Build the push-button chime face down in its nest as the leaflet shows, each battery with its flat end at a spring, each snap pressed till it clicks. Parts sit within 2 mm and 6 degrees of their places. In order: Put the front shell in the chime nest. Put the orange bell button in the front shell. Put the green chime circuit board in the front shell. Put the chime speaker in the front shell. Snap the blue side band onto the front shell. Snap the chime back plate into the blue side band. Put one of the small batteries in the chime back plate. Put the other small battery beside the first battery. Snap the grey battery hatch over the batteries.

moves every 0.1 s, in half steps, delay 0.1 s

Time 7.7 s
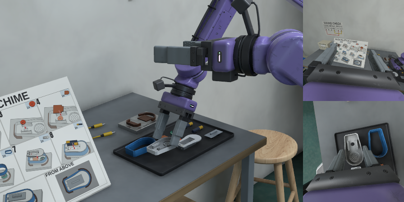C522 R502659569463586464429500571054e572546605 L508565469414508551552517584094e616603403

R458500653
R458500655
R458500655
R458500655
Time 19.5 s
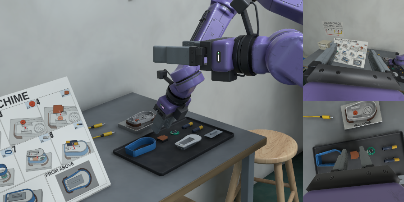C522 R501662593463586536570500571036e566563620 L508565470414508551552517584094e616603403

hold
hold
hold
R501512502
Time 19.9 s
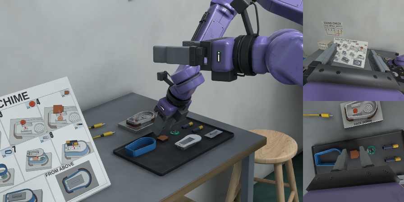C522 R501662592463586536570500571036e566563620 L508565470414508551552517584094e616603403

R501524502
R501530502
R500528500
R500518500
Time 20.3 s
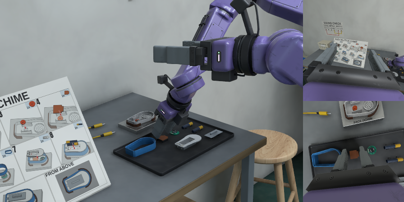C522 R501666593464586536570500571036e565565620 L508565470414508551552517584094e616603403

R500512500
hold
hold
hold
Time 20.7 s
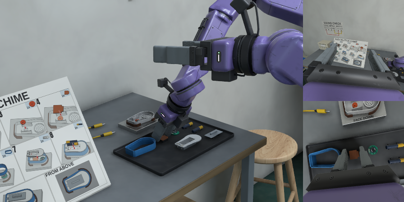C522 R501668593463586536570500571036e564566620 L508565470414508551552517584094e616603403

R500500500500500500487
hold
hold
hold
R501500502500500500495
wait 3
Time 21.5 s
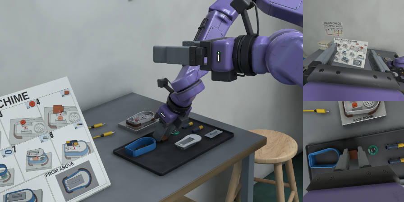C522 R501668593463586536570500571027e565566620 L508565470414508551552517584094e616603403

R500468500
R498442501
R492440511
R483460526
R467482556
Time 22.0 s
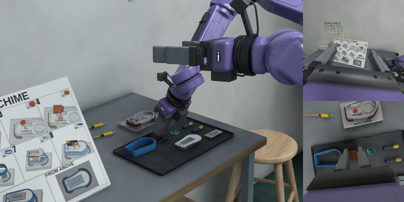C522 R500661593463586536570500571027e566562621 L508565470414508551552517584094e616603403

R446494583
R434500602
R429502611
R433502607501498502500
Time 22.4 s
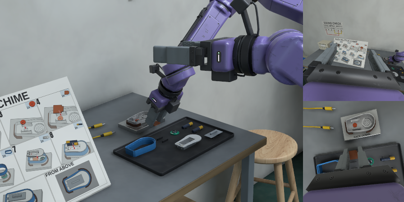C522 R492659605464586536570500571027e568565627 L508565470414508551552517584094e616603403

R440502597
R455504577
R466506554
R481508531
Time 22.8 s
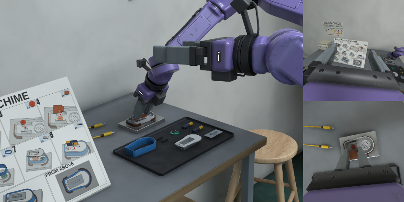C522 R483660619463586536570500572027e568569630 L508565470414508551552517584094e616603403

R492510515
R496508506
hold
hold
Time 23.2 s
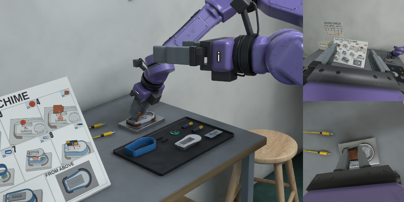C522 R482661622463586536570500572027e568571630 L508565470414508551552517584094e616603403

hold
hold
R502504499
R501508497
R499510498
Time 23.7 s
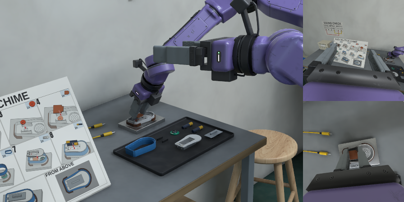C522 R482662622463586536570500572027e568571630 L508565470414508551552517584094e616603403

R500512500
R500510500
R500510500500498500500
hold
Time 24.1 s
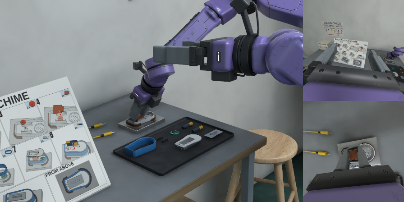C522 R482663622463586536570500572027e567572630 L508565470414508551552517584094e616603403

hold
hold
R500502500500500500510
R500502500500500500505
R501500502
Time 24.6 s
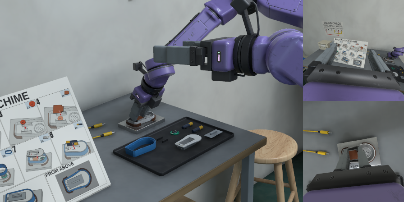C522 R481664622463585536569500572037e567572630 L508565470414508551552517584094e616603403

hold
R500496500
R500474500
R502452499498500501491
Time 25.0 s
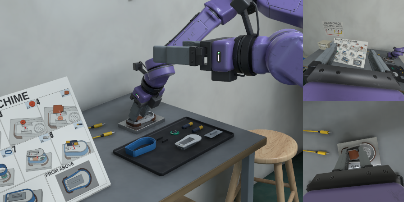C522 R482663622463586536569500572032e568571630 L508565470414508551552517584094e616603403

R506450495498492501500
R515466489499480498500
R531486476499458498500
R544496466499440498495
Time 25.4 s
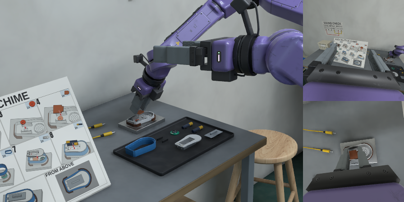C522 R483657621460586532563500578027e571567633 L508565470414508551552517584094e616603403

R556500456499424498500e553474557
R562498448499418498500
R565498445497414499500
R566500444497414499500
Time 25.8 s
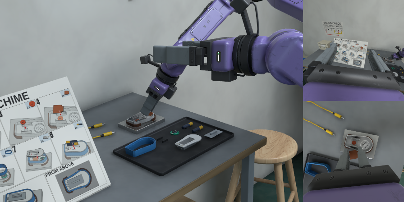C522 R492657614451586514526499596027e579563642 L508565470414508551552517584094e616603403

R567502446497414499500
R570506447499414498500
R565508449499420498500
R558514455500428500500
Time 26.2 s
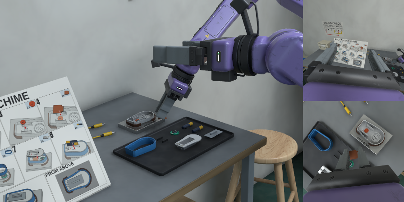C522 R503657606451587491481500598027e588563650 L508565470414508551552517584094e616603403

R545520465500444500500
R533526476500460500500
R518524487499476498500
R510522493
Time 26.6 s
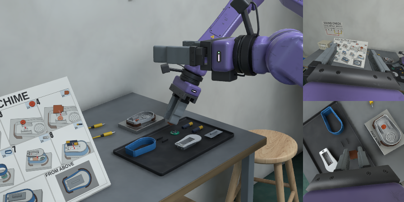C522 R509661601455587479457500590027e590565652 L508565470414508551552517584094e616603403

hold
hold
hold
hold
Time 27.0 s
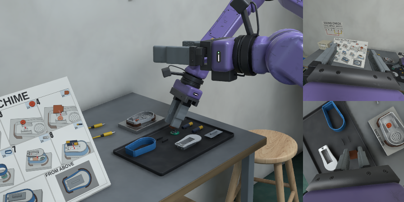C522 R509662601456587478455500589027e590566652 L508565470414508551552517584094e616603403

R492500488500498500500
R484498475499496503500
R477498466
R477496466499496503500
R484500476
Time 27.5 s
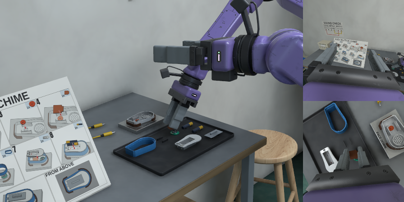C522 R507662597456587477454500589027e586566650 L508565470414508551552517584094e616603403

hold
hold
hold
hold
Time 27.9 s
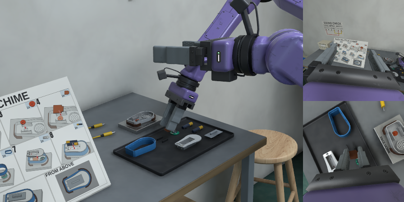C522 R505662595455586476453500588027e585567649 L508565470414508551552517584094e616603403

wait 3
R500498500
hold
R500500500
hold
hold
R500476500
R501452502
R494450507500508500500
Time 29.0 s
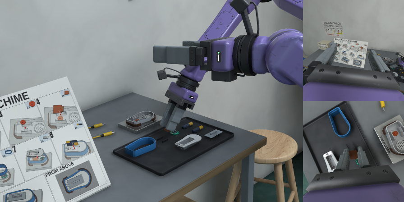C522 R505661595455586476453500588027e586566650 L508565470414508551552517584094e616603403

R487466515500520500500
R471486532500542500500
R456496547500564500500
R444498560500580500500
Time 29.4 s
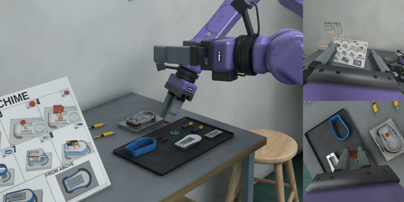C522 R503656598453586482464500593027e586563648 L508565470414508551552517584094e616603403

R442498565501588502500e459486455
R441498568501590502500
R441500568503592501500
R441502568503592501500
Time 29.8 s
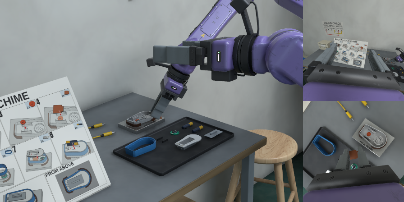C522 R494656608450586504509500600027e580562642 L508565470414508551552517584094e616603403

R445504566503592501500
R450508562501586502500
R457512554501576502500
R466520540501558502500
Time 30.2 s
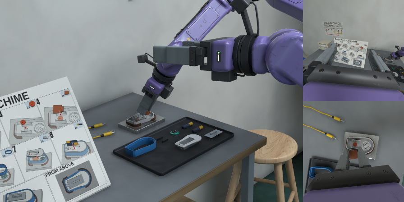C522 R486656618457586527553500585027e572565633 L508565470414508551551517584094e616603403

R478524528501542502500
R488524517
R494520507
R497512504
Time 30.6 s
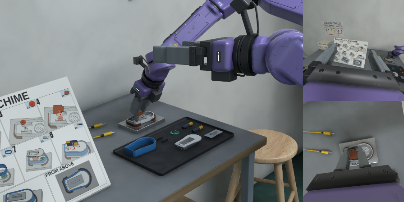C522 R482660622464586536571500571027e568569629 L508565470414508551552517584094e616603403

hold
hold
R500502500
hold
